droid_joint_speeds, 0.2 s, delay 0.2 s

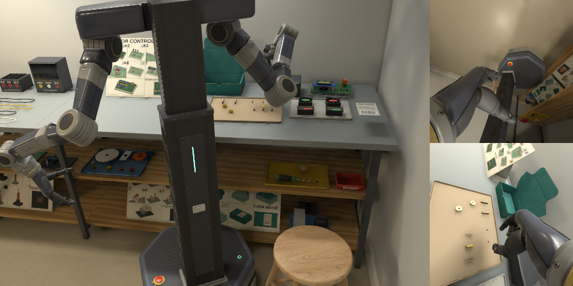R joints -51 -46 106 109 82 -95 -55, 253 -439 938, 0 -1 -100, 88 48 0, 23, tips 15 21 124, 15 73 125, 6 44 74, -10 40 66, -22 39 59. L joints -36 -52 76 69 67 -100 56, 25 425 748, 26 -89 -38, 48 -23 85, 96, tips 15 12 123, 21 -106 124, 4 -106 125, -13 -107 122, -28 -104 102. Torso joints 599. Base. Camera -1228 220 1545, 83 -24 -50, -30 -95 -6

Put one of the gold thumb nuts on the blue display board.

[-0.05, -0.05, -0.57, 0.37, 0.15, -0.01, -0.32, 0.76, 0.000, 0.000, 0.000, 0.000, 0.000, 0.000, 0.000, 0.000, 0.000, 0.000, 0.000, 0.000, 0.000, 0.000, 0.000, 0.01, -0.01, 0.00, 0.02, 0.00, -0.01, 0.01, 0.00, 0.000, 0.000, 0.000, 0.000, 0.000, 0.000, 0.000, 0.000, 0.000, 0.000, 0.000, 0.000, 0.000, 0.000, 0.000, -0.004, 0.000, 0.000, 0.00]
